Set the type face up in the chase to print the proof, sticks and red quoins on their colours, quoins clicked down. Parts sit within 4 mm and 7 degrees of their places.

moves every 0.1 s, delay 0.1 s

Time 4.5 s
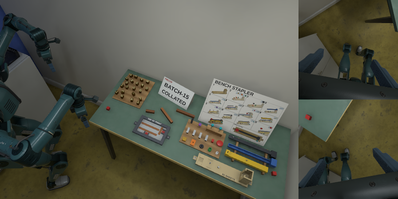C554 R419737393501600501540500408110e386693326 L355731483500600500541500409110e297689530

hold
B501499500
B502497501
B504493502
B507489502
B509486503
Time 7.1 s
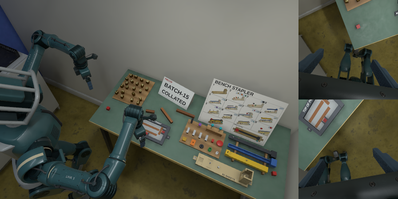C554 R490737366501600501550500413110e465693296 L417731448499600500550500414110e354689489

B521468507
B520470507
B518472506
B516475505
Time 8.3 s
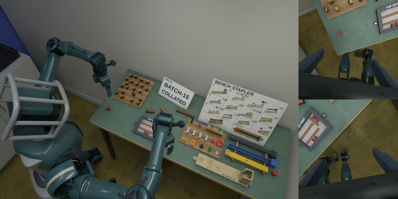C554 R519737357501600501553500415110e497693286 L442732436499600500554500416110e378689474

B507491504
B512485506
B516479508
B520474511
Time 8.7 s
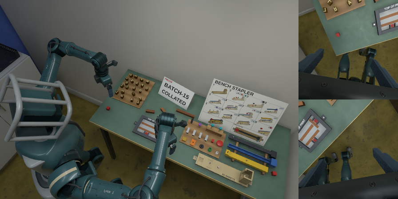C554 R524736357501600501554500416110e504693285 L446731435500600500555500416110e383689472

B524470513
B527468514
B528466514
B529464515
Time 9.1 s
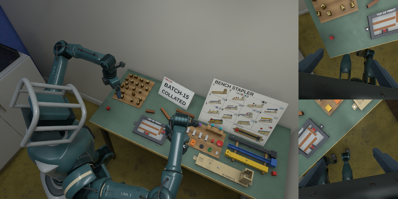C554 R539737357501600501558500418110e523693285 L458732432500600500558500419110e394689466

B530462516
B530463516
B529464515
B528467514
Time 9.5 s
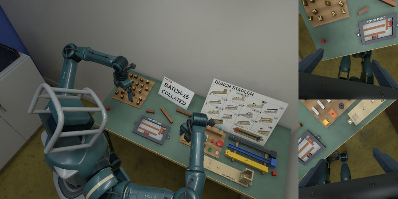C554 R558737357501600501561500421110e544693284 L473731429500600500562500421110e408689460

B525470513
B522473512
B517478510
B513483507
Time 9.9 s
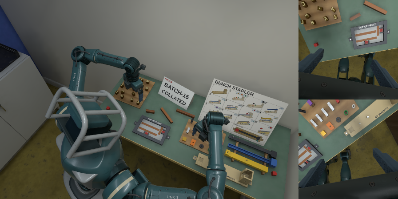C554 R572737359500600501564500423110e560693285 L486732427499600500564500424110e418689456

B509489505
B505494502
hold
hold
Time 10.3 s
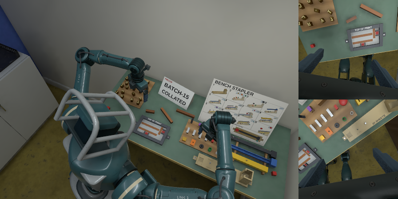C554 R577737359500600501565500424110e565693286 L490732426499600500565500424110e421689455

hold
hold
hold
R506500495501501499500
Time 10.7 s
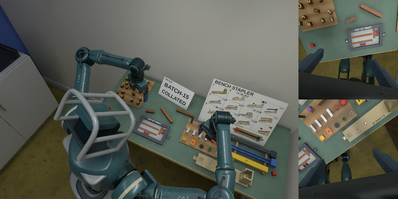C554 R577737359501600501565500424110e565693286 L489732426500600500565500424110e421689455

R514500489
R528500480503503497500
R540500472504504495500
R549498464505505494500
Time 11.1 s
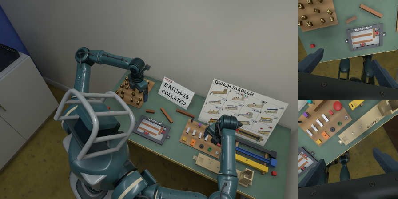C554 R588736352505600505562501422110e564696278 L489732426500600500565500424110e421689455

R553494461505506493500e494507473
R556483459505506493500
R556471460504506492500
R555460461504506492500
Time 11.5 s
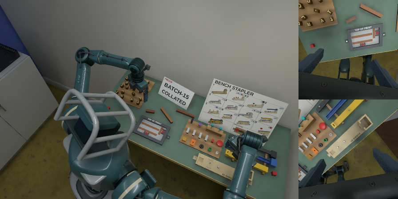C554 R608732337513599510556501417110e563698271 L489731426500600500565500424110e421689455

R553454462504506493500
R544454468503505494500
R534458475502504494500
R520470487
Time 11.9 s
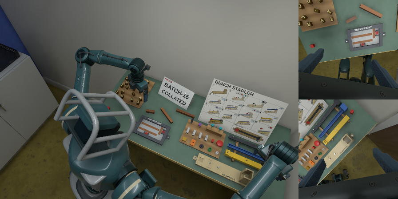C554 R629712321524596514549501413110e562693274 L489731426500600500565500424110e421689455

R508484496501501498500e502497509
R502494500e502502504
hold
hold
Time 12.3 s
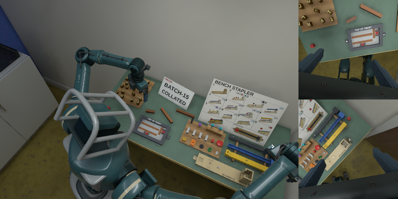C554 R632708320526595515548501412110e562692276 L489732426500600500565500424110e421689455

hold
hold
L499500508500499500460
L498501518501498499460
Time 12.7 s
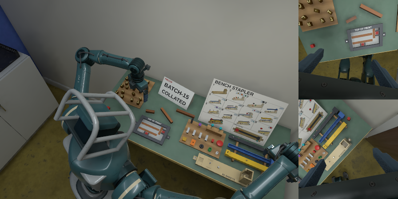C554 R631708320526595515548501412110e562692276 L489731426500600500565500424110e421689455

L496506535501495499460
L494512549501493498460
L493524561502492498460
L493536567503492497460e477522505
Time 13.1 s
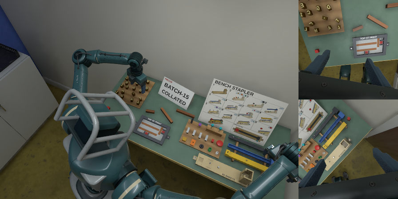C554 R631708320526595515548501412110e562692276 L488735443502600501571500430078e415694457

L492544569503491497460e480522504
L492547569503491498462e487522504
L492548569503491498500e494521504
L493549570503491498500e498518503
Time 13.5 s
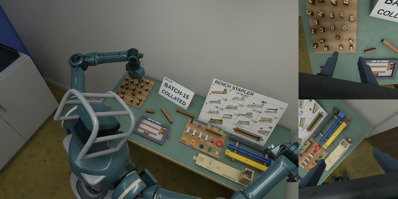C554 R631708320526595515548501412110e562692276 L484756475504600505580500440038e407705459

L493548570504491497500e504516503
L492549570504491498500
L493548567504491498500
L494547562503492498500
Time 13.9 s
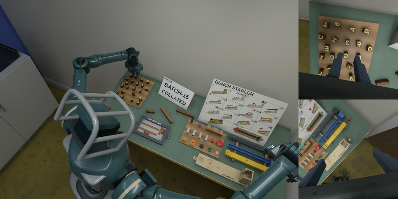C554 R631708320526595515548501412110e562692276 L480776503506599510587500451027e411712461

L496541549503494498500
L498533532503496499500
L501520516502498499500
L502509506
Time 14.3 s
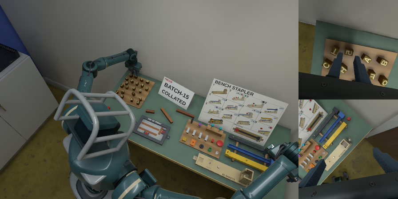C554 R631708320526595515548501412110e562692276 L478790518506599513590500457027e420720461

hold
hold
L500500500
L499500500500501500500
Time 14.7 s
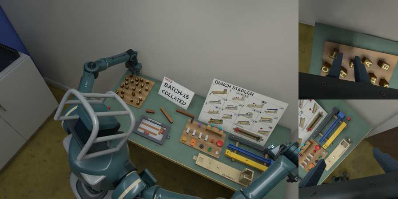C554 R631708320526595515548501412110e562692276 L478791518507599513590500457027e420720461

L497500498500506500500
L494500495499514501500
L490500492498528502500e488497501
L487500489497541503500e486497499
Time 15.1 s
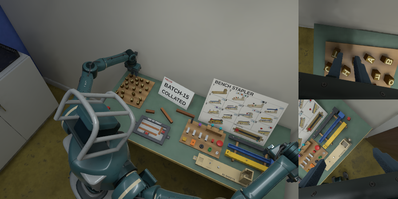C554 R631708320526595515548501412110e562692276 L477791517507599511583500444027e418720461

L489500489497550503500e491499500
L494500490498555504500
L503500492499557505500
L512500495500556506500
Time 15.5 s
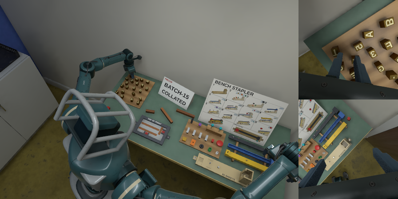C554 R631708320526595515548501412110e562692276 L473791513507600502526500403027e415720461

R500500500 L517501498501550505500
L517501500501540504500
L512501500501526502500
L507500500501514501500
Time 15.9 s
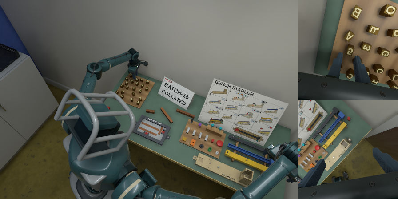C554 R631708320526595515548501412110e562692276 L480791512501600499458500409027e426722461

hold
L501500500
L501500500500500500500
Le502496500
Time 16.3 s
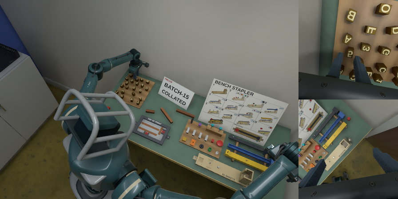C554 R631708320526595515548501412110e562692276 L480791512500600500454500411027e426722461

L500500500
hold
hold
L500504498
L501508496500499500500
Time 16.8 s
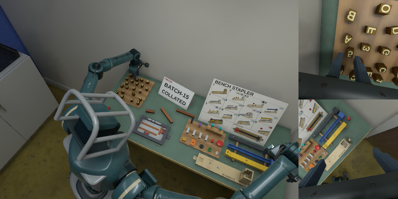C554 R631708320526595515548501412110e562692276 L480791512500600500454500411027e426721461

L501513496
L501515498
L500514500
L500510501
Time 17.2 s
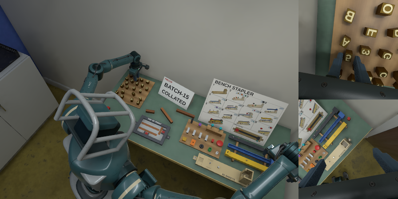C554 R631708320526595515548501412110e562692276 L481797510500600500455500411027e427724461

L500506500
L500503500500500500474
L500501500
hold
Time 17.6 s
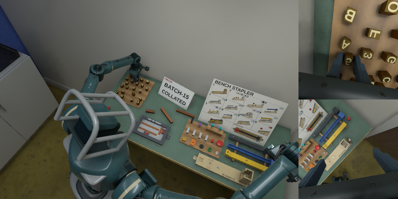C554 R631708320526595515548501412110e562692276 L481799511500600500455500411020e427725460

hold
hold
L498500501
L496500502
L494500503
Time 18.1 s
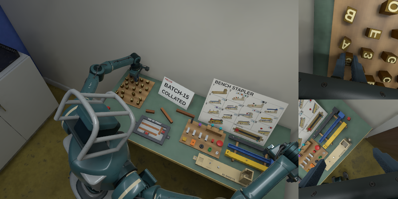C554 R631708320526595515548501412110e562692276 L480799511500600500455500411015e427725460

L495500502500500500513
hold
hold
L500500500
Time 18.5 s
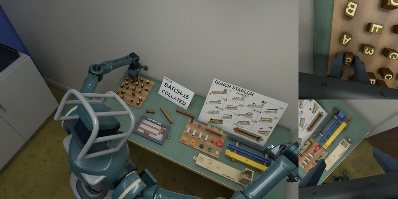C554 R631708320526595515548501412110e562692276 L479799511500600500455500411028e426725461

L500499500
L500494500
L501487499500498500500
L508482495500492500500
L516482488500483500503
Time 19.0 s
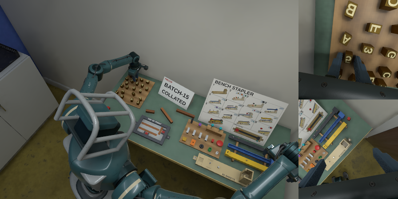C554 R631708320526595515548501412110e562692276 L479795511500600500457500410028e425723461

L527488480500469500500
L532496476499456500500e515493498
L526500481499447500500e515495498
L512500492499443500500e508496499
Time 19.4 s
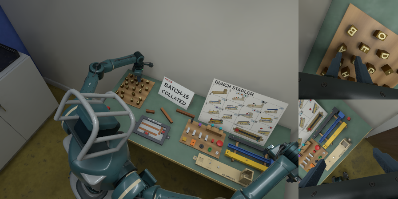C554 R631708320526595515548500412110e562692276 L489792504500600500495500400031e429721460

L491501508499443500500
L476500520499445500500
L470500524500454500500
L473500521500466500500
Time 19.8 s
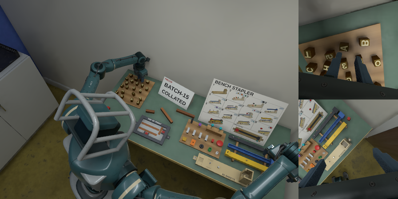C554 R631708320526595515548501412110e562692276 L485791507500600500575500434031e428720461

L483500513500480500500
L492500506500491500500
L498500502
hold
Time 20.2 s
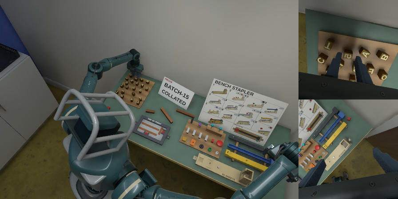C554 R631708320526595515548501412110e562692276 L479791512500600500589500455031e426721461

L500500500500500500500
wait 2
L501503500
L501506500500501500500
L501508500
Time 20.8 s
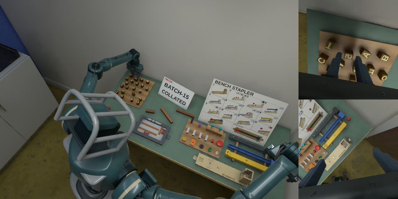C554 R631708320526595515548501412110e562692276 L479792512500600500589500455031e426722461

L501509500
L500509500
L500507500
L500504500
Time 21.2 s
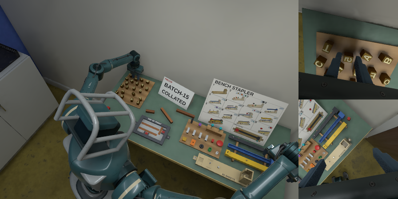C554 R631708320526595515548501412110e562692276 L479796512500600500589500454031e427723461

L500502500500500500469
hold
L500500500
hold
